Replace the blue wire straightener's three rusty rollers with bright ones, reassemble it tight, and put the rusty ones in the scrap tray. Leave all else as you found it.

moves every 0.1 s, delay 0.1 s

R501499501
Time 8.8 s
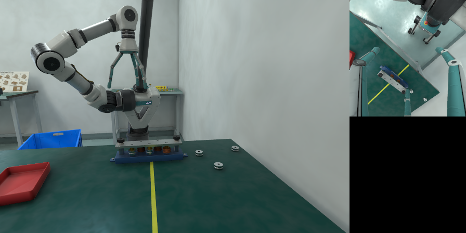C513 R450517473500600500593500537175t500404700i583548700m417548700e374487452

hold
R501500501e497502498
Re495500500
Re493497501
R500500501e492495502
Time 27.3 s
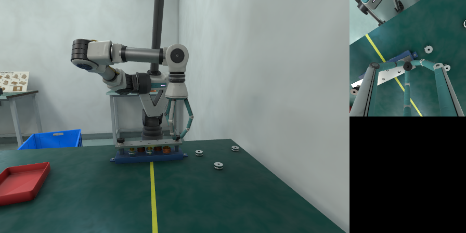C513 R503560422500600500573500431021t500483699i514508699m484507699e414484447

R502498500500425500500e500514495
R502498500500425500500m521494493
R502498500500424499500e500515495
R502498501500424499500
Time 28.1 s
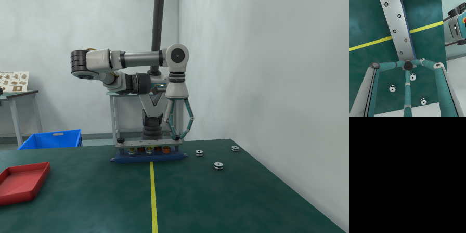C513 R503560421500600500551500586021t500484699i516508699m486509699e414493444

R502498502500424500500
R502498502500424500500e501513497
R501498502500425500500
R501498502500425500500e500510498
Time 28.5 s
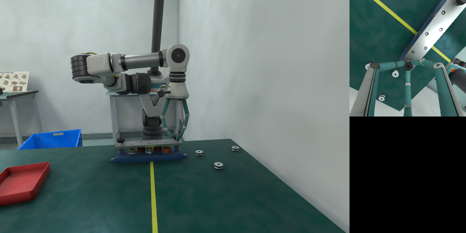C513 R503560421500600500465500594021t500484699i516508699m486510699e414497443

R500498502500425500500i478489491m519490493
R500498502500433500500t500511496i483492494m514492495e500509498
R500498502500474500500t500504499i494497498m505497498
R500498502500522500500t500499500i501500500m500501500e498497501
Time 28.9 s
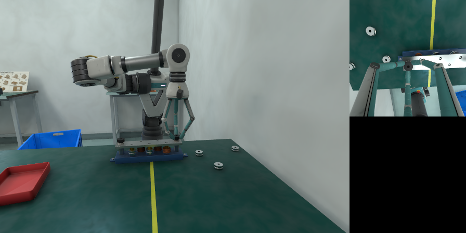C513 R503560422500600500407500537021t500484699i515508699m485509699e415500442

R500498501500557500500t500499500i502500500m500501500
R500499501500571500500t500498500i501501500m499501500e499492502
R501499501500574500500t500498500i501502500m498500500
R501499501499575500500t500496500i503503500m496501500e499491502
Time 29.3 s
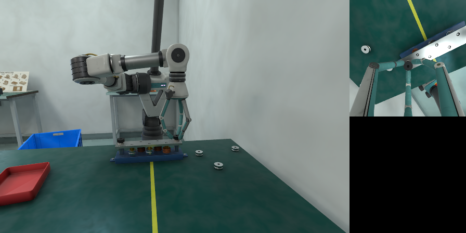C513 R503560422500600500445500584026t500482699i519508700m484512699e414499443

R501499501499575500500i503502500m497501500
R500499502500575500500t500497500i502502500e500491502
R500498501500575500500i500501500m499500500
R500498501500575500500t500499500e500489503
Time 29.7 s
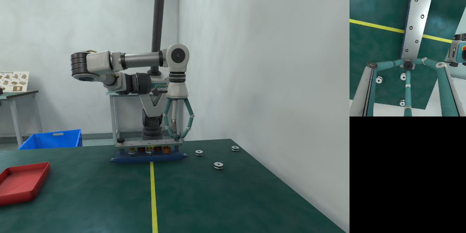C513 R503560422500600500531500595033t500478699i521511700m481512699e414495444

R501499501500575500500
R501499501500575500500t500499501m499500500e501489503
R501499502500576500500
R500498502500576500500e502487504
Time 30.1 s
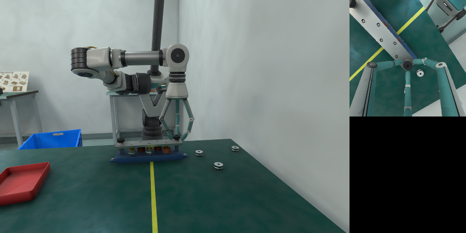C513 R503560421500600500593500535035t500476700i521511700m480512699e414491445

R500498502500575500500
R500498501500575500500e502488504
R500499501500575500500
R501499501500575500500e503486505
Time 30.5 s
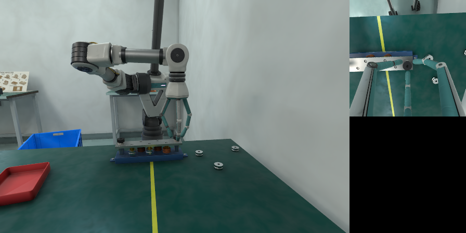C513 R503560422500600500586500449035t500476700i521511700m479512699e414486446

R500499501500575500500
R501498501499575500500e504484506
R500499501500575500500
R500499501500575500500e505485506
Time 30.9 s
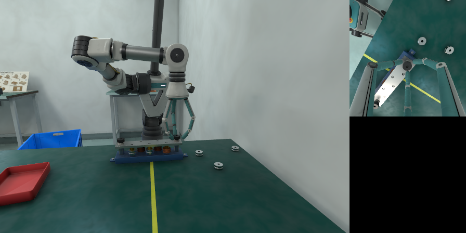C513 R503560422500600500514500401035t500476700i521511700m479512699e415481449

R500498501500576500500
R500497502499576500500t500504500i497499500m502498500e507482508
R501499502500575500500t500506500i495498500m504497500
R501499501500571500500t500506500i495498500e509482509
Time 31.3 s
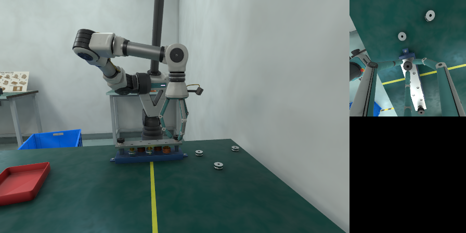C513 R503560422500600500431500428031t500479700i519511700m480511699e416475451

R500498501500550500500t500506500i495497500m504498500
R500498501499527500500t500502500i495497500m499501500
Rt500503499i497499499m502499499
Rt500509497i490496496m510494497
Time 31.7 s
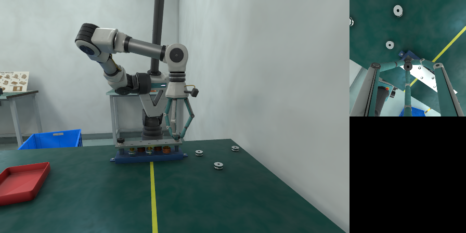C513 R503560422500600500403500475024t500483700i516508700m482511700e418469454

Rt500514495i484493494m516490495
Rm514491495
R500498501500486500500t500512496
R500498502500463500500t500513495i483492493m516490494
R500498501500441500500t500515495i481491493m519489493e495520489
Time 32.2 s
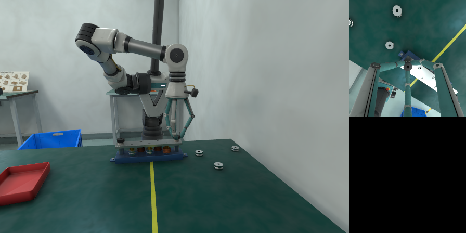C513 R503560422500600500404500472021t500485699i514508699m484509699e418470454

R500498502500430500500t500513496i484492494m517491494
R500498501500426500500t500515495i482491493m519490493e496521489
R500498501500425500500t500517494i480490492m521489492
R500498501500425500500e498520491
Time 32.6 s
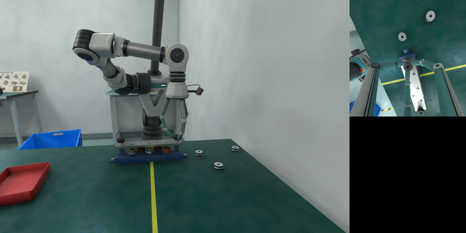C513 R503560422500600500449500414020t500484699i514508699m483509699e416476451

R500498500500425500500m522489492
R500498500500425500500e499519492
R500498499500424500500
R500498499500424500500e500515494
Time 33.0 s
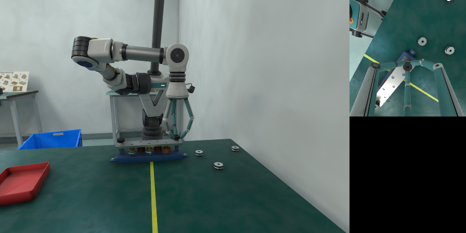C513 R503560422500600500535500406020t500484699i514507699m483509699e415482448

R501498499500425500500
R501498499500425500500e500514495
R501498499500425500500
R502498500500425499500e500515495
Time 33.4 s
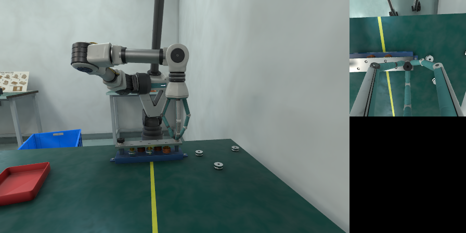C513 R503560422500600500595501469020t500484699i514506699m484509699e414487446

R502498500500425499500
R503498500500425499500e501513496
R503498500500424500500
R503498501499424500500t500516494i478492491m519488492e503513496
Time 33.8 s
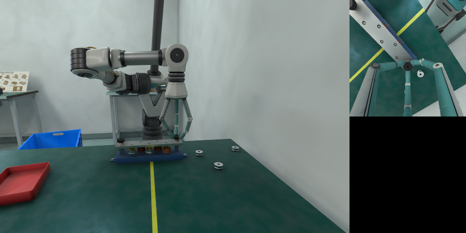C513 R502560422500600501584500555020t500484699i515507699m485509699e413492445

R503498501499424500500
R503498502500425499500e501511497
R503498502500425499500
R503498502500425500500
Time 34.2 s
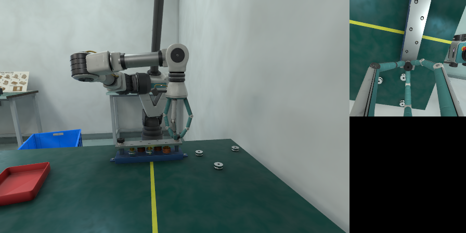C513 R502560421500600500509500600020t500485699i514508699m484510699e414496443

R503498503500424500500e502511497
R503498503500424500500
R502498503500424500500t500515495m521488491e501509498
R502498503500451500500t500508498i489495496m511494496
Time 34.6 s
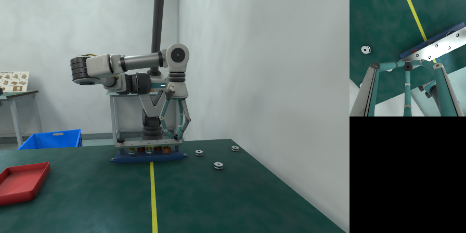C513 R503560421500600500428500569020t500485699i514508699m484509699e414499443

R501498503500499500500t500499500i500499500m501500500
R501498503500542500500i501500500m499500500e499497501
R501498502500566500500t500499500i501501500m498500500
R501498502500573500500t500499500i500502500m498500500e499492502
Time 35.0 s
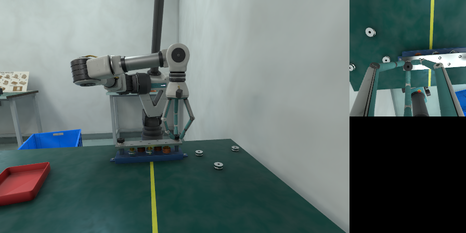C513 R503560421500600500415500553024t500483699i517507700m483511699e414500442

R501499502500575500500t500497500i500503500m498501500
R501499502499575500500t500494500i502504500m497502500e499491502
R500499501499575500500t500494500i503504499m498501500
R500499501500575500500t500497500e500488503
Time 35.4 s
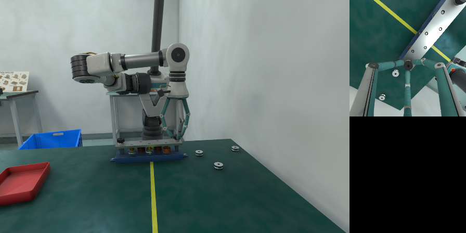C513 R503560422500600500487500599030t500480699i519510700m480511699e414497443

R500498501500576500500i501500500
R501498501500576500500
R501499501500575500500e500490503
R500499501500575500500
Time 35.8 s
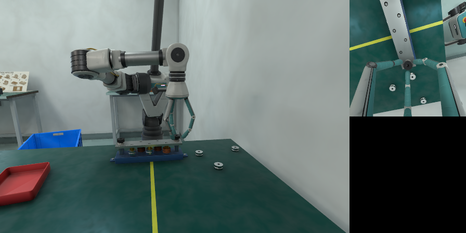C513 R503560422500600500569500572035t500476699i521512699m479512699e414493444

R500498501500575500500
R500498502500575500500e502487504
R501499502500575500500
R501499501500575500500
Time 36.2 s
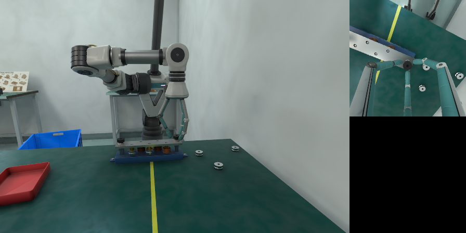C513 R503560422500600500600500502035t500476699i521512699m479512699e414489446

R500499501500575500500e504488504
R500499501500576500500
R500498501499576500500e504484506
R500498502500575500500
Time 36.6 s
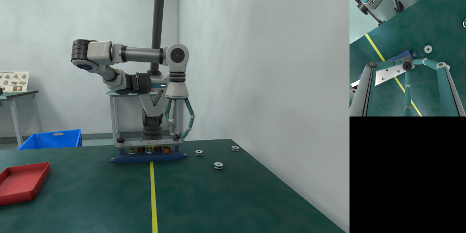C513 R503560422500600500555500417035t500476699i521512699m479512699e415483448

R501499501500575500500e505485506
R500498501500575500500
R501497502499575500500e505483508
R500499502500575500500t500504500i496497500m504498500
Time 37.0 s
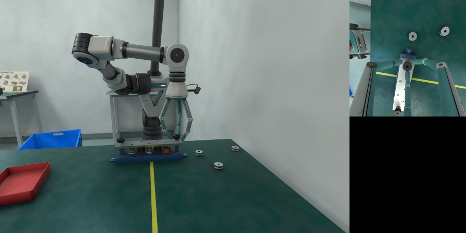C513 R503560422500600500469500405035t500476699i521512699m479512699e416477450

R501500501500575500500e508482509
R500499501500562500500t500504500i496498500m504498500
R500498501499538500500t500504500i496498500m501500500
R500499501500517500500t500504500i496498500
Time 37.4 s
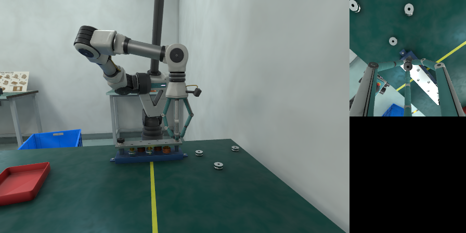C513 R503560422500600500408500461027t500480699i517509699m482510700e418471453

Rt500504500i499500500m499500500
Rt500503499i495498498m505496498
Rt500507497i489495496m511493496
Rt500510496i484492494m516491495
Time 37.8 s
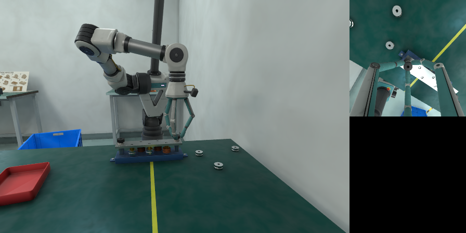C513 R503560422500600500403500476022t500483699i515508699m484510699e418470454

Rm514492495
Ri486493495
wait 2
R500499502500475500500
R500498502500450500500e496515492
R500498502500432500500
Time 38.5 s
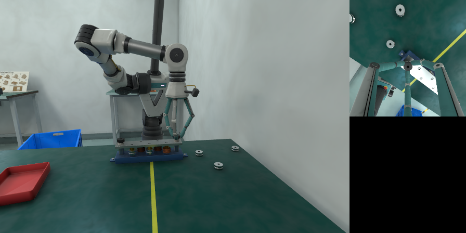C513 R503560422500600500408500461021t500484698i515508699m484509699e418471453

R500498501500427500500
R500499501500425500500e496521490
R500499501500425500500m515493495
R500498501500425500500t500511497i486492495m516493495e498518492
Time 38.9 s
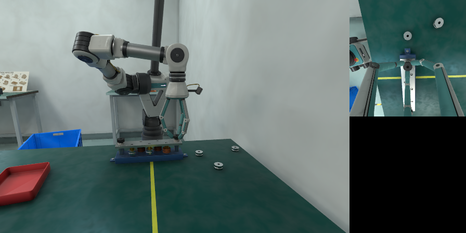C513 R503560422500600500469500405021t500483698i514508699m484508699e416477450

R500499501500425500500t500510497i487493495m515494495
R500498500500424500500t500511497i486493495m516493495e496518493
R500498500500424500500t500513496i483492494m517492494
R500498500500425500500t500515495i481491493m519491493e499516494
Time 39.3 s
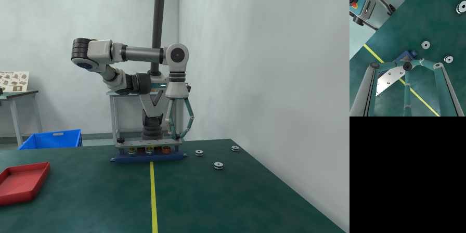C513 R503560422500600500555500417021t500483699i515507699m484508699e414483448

R501499500500425500500t500516495i480490492m520491493
R501499500500425500500e499515495
R501499500500425500500m519490493
R501498500500425500500e500513496
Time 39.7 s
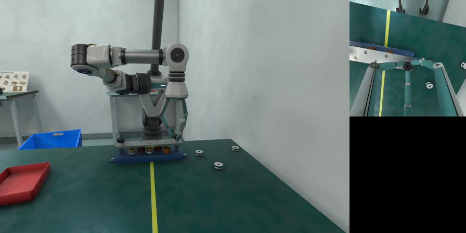C513 R502560422500600500600500491021t500484699i515506699m485509699e414488446

R502499501500424500500
R502498501500424500500e501513496
R502498501500424500500t500515495i478491492m518489493
R502499501500425500500e501511497
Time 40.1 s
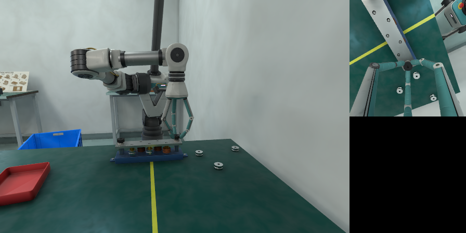C513 R502560422500600500569500573020t500484699i515506699m485509699e413493444

R502499501500425500500
R502498502500425500500
R502499502500424500500e501512497
R502499502500424500500
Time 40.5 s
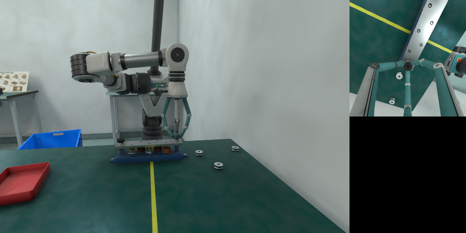C513 R502560421500600500487500599020t500484698i514507699m484509699e414496443

R502498502500424500500t500513496i481492493m517490494
R502499502500425500500t500515495i479491492m520489492e502512497
R501499502500433500500t500511496i484493494m515492494
R501498503500474500500t500503499i495497498m505497498
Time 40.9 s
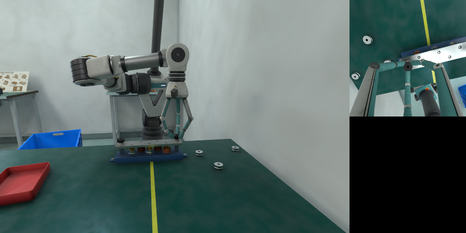C513 R503560421500600500414500552020t500484698i514508699m484509699e414500442

R500498502500522500500t500499500i501500500m499500500e498497501
R501499502500557500500t500499500i501500500
R500499502500571500500t500498500i500501500m498500500
R501499502500574500500t500498500i500502500m498501500e499492502
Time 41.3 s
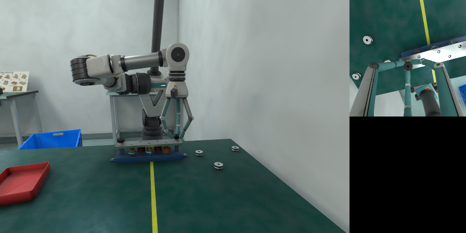C513 R503559422500600500428500569025t500482699i518507699m483510699e414500443

R500499501500575500500t500496500i501504500m496502500
R501498501499575500500m498501500e499488503
R500499501500576500500t500499500
R500499501500576500500t500499500i502501500
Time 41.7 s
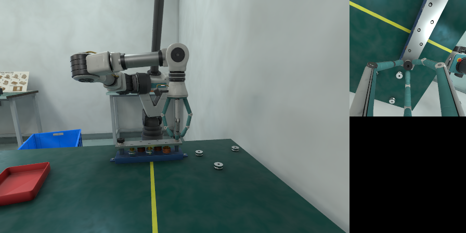C513 R503560422500600500509500600031t500478699i519510699m480512699e414496443

R500498501500575500500t500499501e500489503
R501498501500575500500t500498501i501501500
R501498501500575500500m499500500
R501499502500575500500e501490503
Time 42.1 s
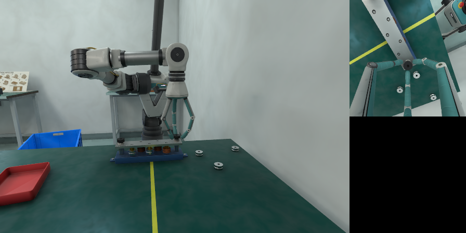C513 R503560422500600500583500555034t500477700i520511699m480512699e414492445

R500499501500575500500
R500499502500575501500e501488504
R500498502500575500500
R500499501500576500500e504485505
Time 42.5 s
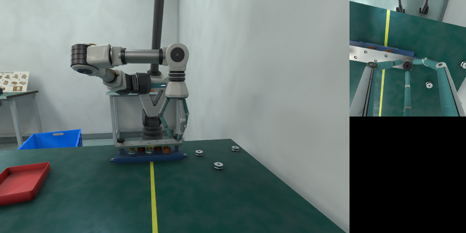C513 R503560422500600500595500469034t500477700i520512699m479512699e414488446

R500498501500576500500
R501498501500575500500
R501499501499575500500e502487505
R500500501500575500500
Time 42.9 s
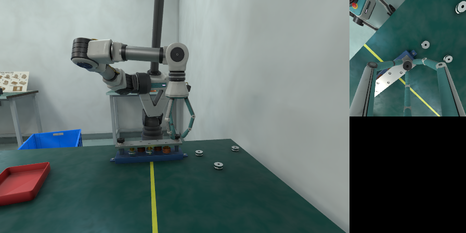C513 R503560422500600500535500406034t500477700i520512699m479512699e414483448

R500498501499575500500t500503500i498499500m502499500e505483507
R500498502500575500500t500505500i496498500m504498500
R501498501500571500500t500505500i496498500m504498500e505485507
R501498501500551500500t500505500i496498500m504498500
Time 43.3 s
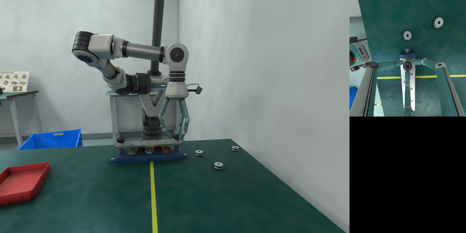C513 R503560422500600500449500414028t500480700i518510699m482510699e416477450

Rt500505500i496498500m504498500
Rt500501500i495498500m501500500
Rt500505498i494497498m505496498
Rt500511496i487493495m513491495
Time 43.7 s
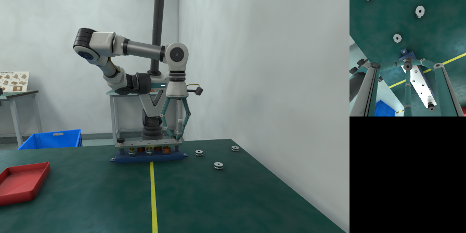C513 R503559422500600500424500435024t500482700i516509700m483511700e417474452

Rt500515494i482490492m518488492
R500499502500487500500m517488493
R500499502500464500500t500514495m517488493e498510495
R500499502500443500500i483489493
R500498502500432500500m518488493
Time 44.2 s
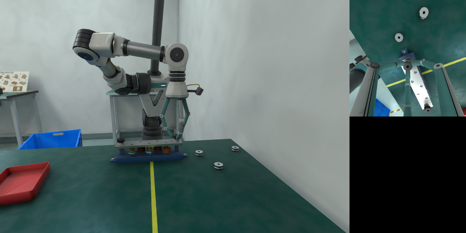C513 R503560422500600500429500429021t500484699i514509699m484509699e416475451

R500499501500428500500t500516495i481487492m520487492e498520491
R500498501500427500500
R500498501500427500500m521488492e498517493
R500498501500427500500
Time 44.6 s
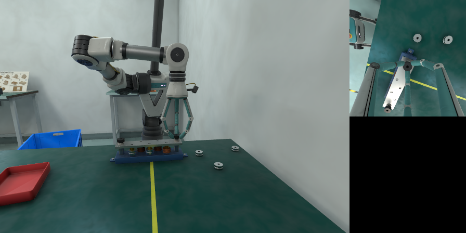C513 R503560422500600500500500400021t500484699i514509699m484509699e415481449

R500499501500426500500e499516494
R500499500500426500500
R500498500500426500500e500514495
R501499500500427500500
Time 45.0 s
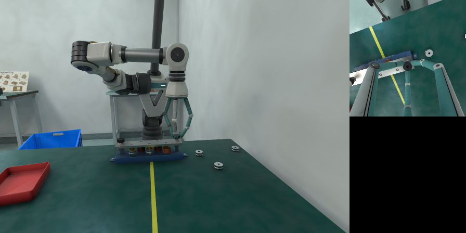C513 R503559422500600500584500445021t500483699i514509699m485509699e414486447

R501499500500427500500e501514495
R501498501500427500500m518488493
R501498501500427500500e501513496
R501499501500426500500
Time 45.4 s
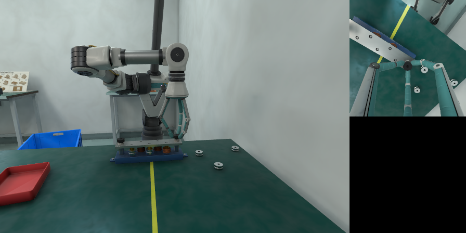C513 R503559422500600500596500529021t500483699i514508699m486509699e414491445

R501498501500426500500e501511497
R501499501500426500500i481487492m518486492
R501498501500427500500
R501498501500427500500e501512497
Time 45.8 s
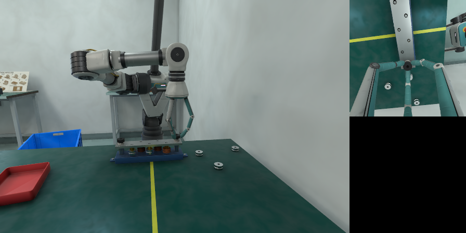C513 R503559422500600500539500592021t500484699i514508699m485509699e414494444

R501498501500427500500
R502497501500426500500e500510498
R501497501500426500500
R501497501500427500500e501510498
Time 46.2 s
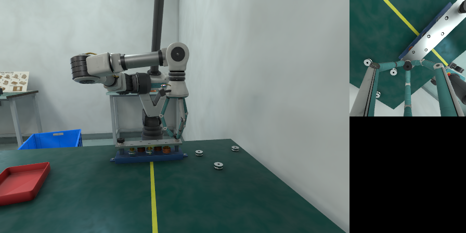C513 R503559422500600500465500594021t500484699i514508699m485509699e414498443

R501497502500440499500
R501498502500463500500
hold
hold
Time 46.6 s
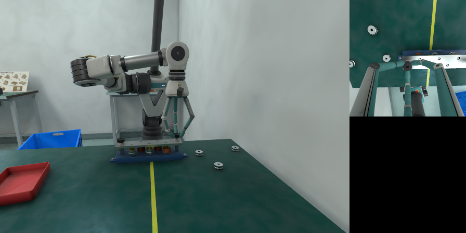C513 R503559422500600500407500537021t500483699i514508699m485509699e414501442

hold
hold
R501494500500517500500
R501489496500536500500e502493501
